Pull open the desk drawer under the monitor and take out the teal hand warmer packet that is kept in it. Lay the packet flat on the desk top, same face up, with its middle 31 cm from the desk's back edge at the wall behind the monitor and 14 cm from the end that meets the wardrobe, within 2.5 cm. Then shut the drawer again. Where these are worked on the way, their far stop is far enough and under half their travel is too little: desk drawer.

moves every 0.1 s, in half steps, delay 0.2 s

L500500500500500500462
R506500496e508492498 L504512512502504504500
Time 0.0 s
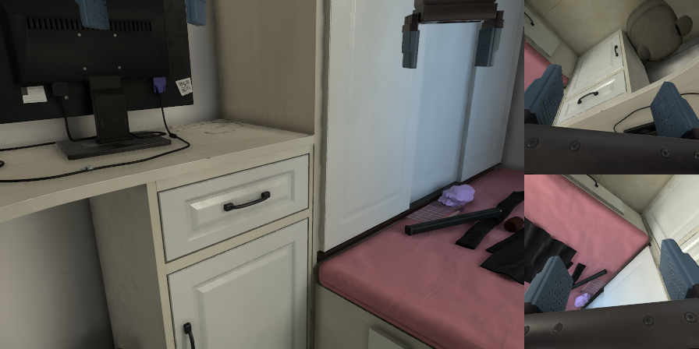C518 R569502390500600500400500509094e651471364 L474488350501600500400501509094e404448298

R514500492e520480499 L509528532504508508500
R520498491e526472497 L513538542506512510500
R518500491e522482495 L511534536506510508500e523416553
R512498492 L503522526506506506500
R510498492 L501518520504504506500
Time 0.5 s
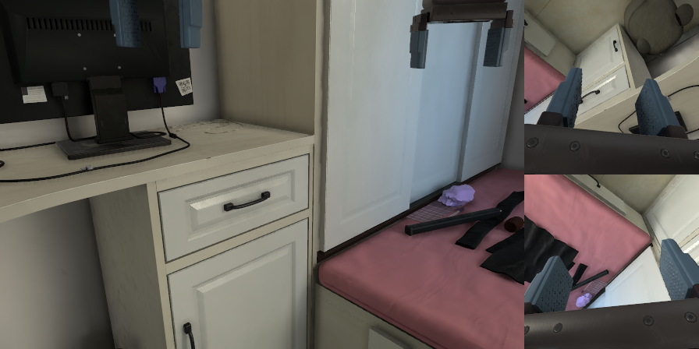C518 R573502389500600500400500509094e655466363 L476495357495600503401494516056e407433308

R510500494 L505520522502506506500
R510500496 L507522522502506506500
R508498494 L507520520504506504500
R510496494 L505518518504506506500
R514500492 L507524526504508508500
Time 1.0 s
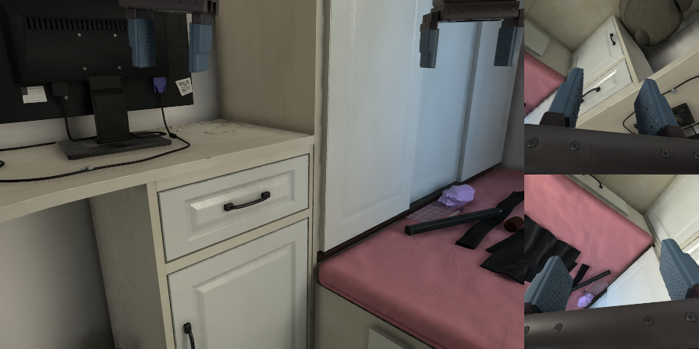C518 R576501387500600500400500509094e658466362 L477500363490599507403489521056e408444315

R522502489 L513546550506512512500
R533500481 L520568571509518518500
R541498479 L526576581511522522500
R541496477 L526576583511524522500
R539496477 L524576583511522522500
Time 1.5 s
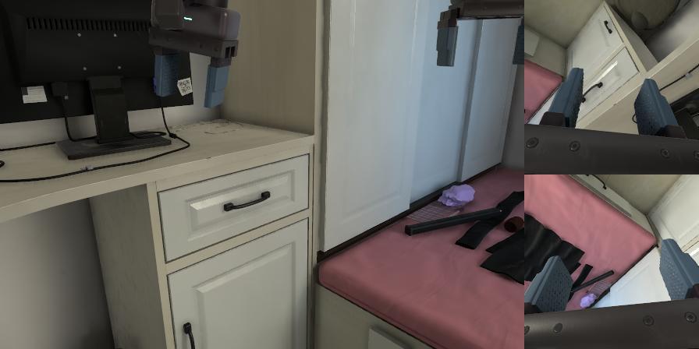C518 R582501383500600500400500509094e665466358 L481513376479597515408475531056e415467327

R539498477 L522578583511522522500
R541498479 L522576583511522522500
R541498479 L522576585511524522500
R539498477 L522576585513524522500
R539498477 L524576585513524522500
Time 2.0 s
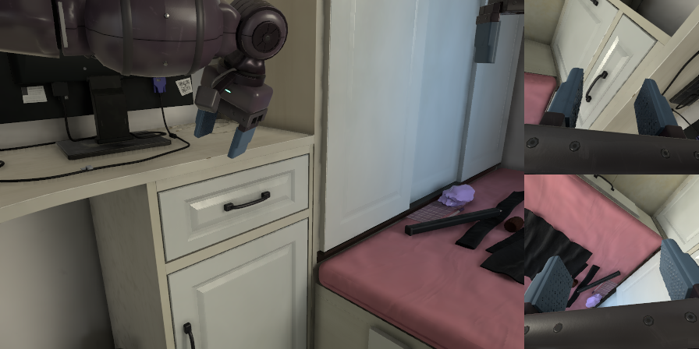C518 R592501378500600500400500509094e675464352 L487532398465589529423455545056e429483341

R541498477 L524576583513522520500
R541498477 L524576583511522520500
R539498477 L522574583511522520500
R537498479 L522570581511522520500e565526536
R533498483 L516560566509520518500
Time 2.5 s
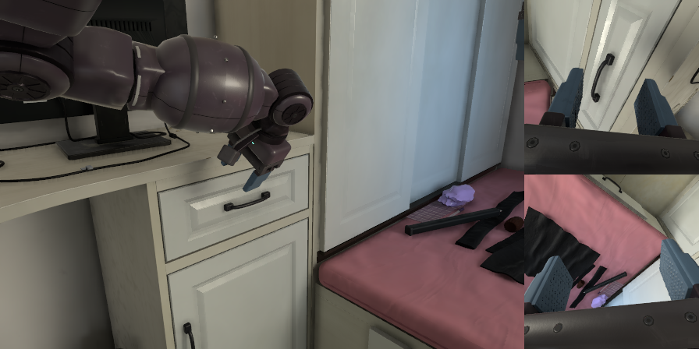C518 R603500372500600500400500509094e685462343 L493552420456578546443437552056e445494351

R522496489 L513542548508514512500
R510498494 L505522524504508506500
L500508508
hold
hold
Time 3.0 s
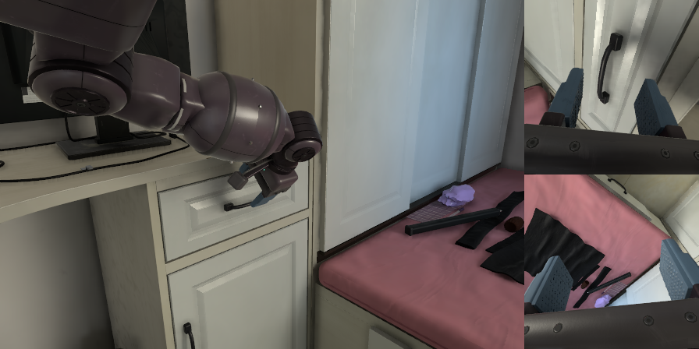C518 R608499369500600500400500509094e689460339 L496561430454570554455429554056e454497355

hold
R500500500
L498502500
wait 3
L505514518500500500463
L511530534
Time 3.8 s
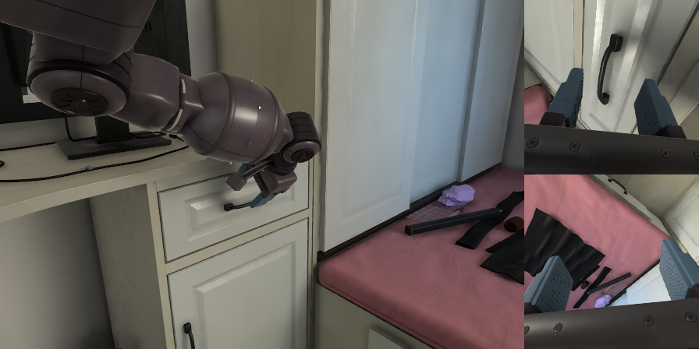C518 R608500369500600500400500509094e689460339 L496561430454571554455429554056e454497355

R502502500 L513540544
L509538542
L501534538
L495532530
L489528524
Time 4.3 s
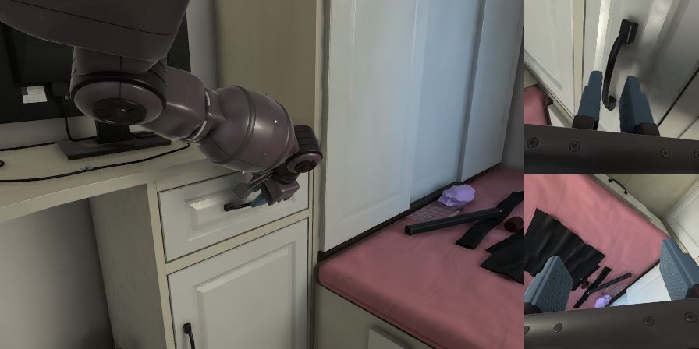C518 R608500369500600500400500509094e689460339 L498570440454571554455429554019e465501358

R498500500 L489522520
L492512512
hold
hold
hold
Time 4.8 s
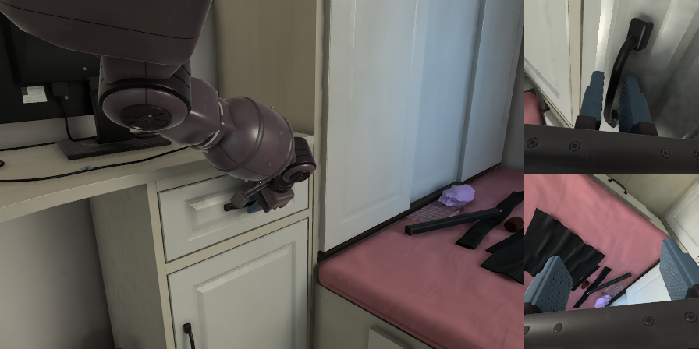C518 R608500369500600500400500509094e689460339 L496575444454571554455429554019e469502359

hold
hold
L502500500
hold
hold
hold
L500500500500500500481
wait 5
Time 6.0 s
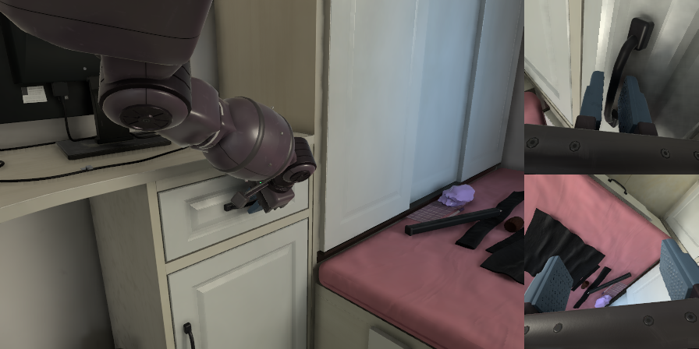C518 R607500369500600500400500509094e689460339 L496575444454571554455429554011e469502359

L508500490
L523500473
L544500447
L566502422e492514486
L577502410498502500500e496516486
